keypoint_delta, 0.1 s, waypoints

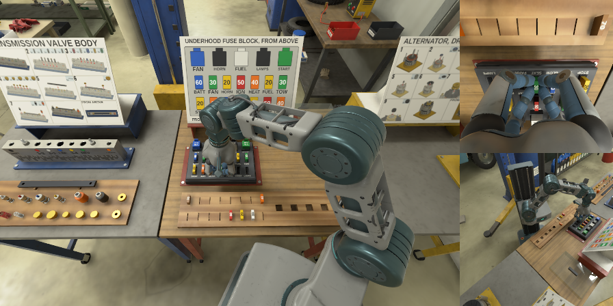R -33 608 367, -1 100 1, -71 -1 70, 13, tips 0 -16 155, 16 0 156, 0 16 156, -16 0 156. Base. Head 29 54. Camera 676, 0 81 58, 100 0 0

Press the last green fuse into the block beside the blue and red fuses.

R500501500499500501505501495t500499500i501500499m500501500r499500500 B500500500
